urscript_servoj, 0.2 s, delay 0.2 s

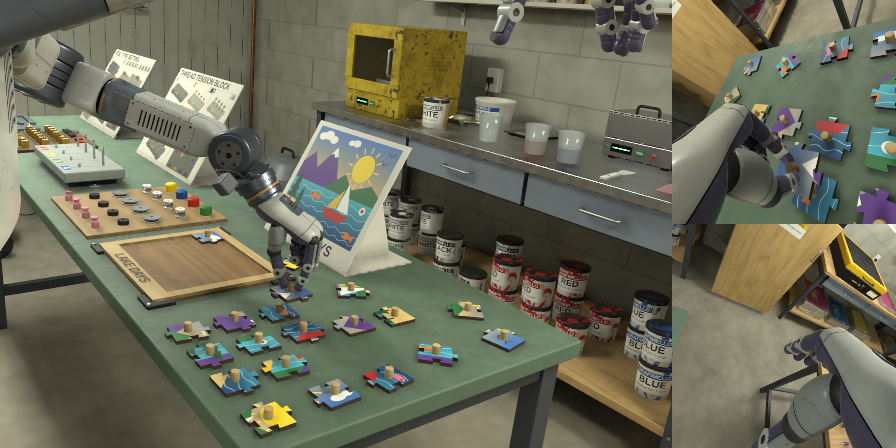R joints 110 18 -82 83 -106 91 -116, 607 -13 469, 0 0 -100, 100 0 0, 96, tips 15 -12 123, 21 106 124, 4 106 125, -13 107 122, -28 104 102. L joints 1 75 -25 109 68 -36 -1, 460 377 64, 0 -1 -100, -90 44 0, 2, tips 15 -33 124, 16 -56 126, 7 -44 66, -9 -41 59, -21 -41 53. Torso joints 791. Camera 247 -568 478, 27 91 -31, 96 -26 7
servoj([1.9246, 0.3054, -1.4225, 1.4499, -1.8528, 1.5923, -2.0206]) # right
rq_move(0) # right
set_thumb([0.015, -0.012, 0.123]) # right
set_index([0.021, 0.106, 0.124]) # right
set_middle([0.004, 0.106, 0.125]) # right
set_ring([-0.013, 0.107, 0.122]) # right
set_little([-0.028, 0.104, 0.102]) # right
servoj([0.0176, 1.3115, -0.4279, 1.9003, 1.1904, -0.6366, -0.0133]) # left
rq_move(250) # left
set_thumb([0.015, -0.033, 0.124]) # left
set_index([0.016, -0.056, 0.126]) # left
set_middle([0.007, -0.044, 0.066]) # left
set_ring([-0.009, -0.041, 0.059]) # left
set_little([-0.021, -0.041, 0.053]) # left
set_torso([0.791])

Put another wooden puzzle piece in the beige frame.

servoj([1.9247, 0.3050, -1.4229, 1.4489, -1.8528, 1.5927, -2.0214]) # right
servoj([-0.1905, 1.5701, -0.4114, 1.7184, 1.9495, -0.3929, -0.6693]) # left
rq_move(254) # left
set_thumb([0.016, -0.039, 0.123]) # left
set_index([0.017, -0.050, 0.124]) # left
set_ring([-0.010, -0.041, 0.059]) # left
set_little([-0.021, -0.041, 0.054]) # left
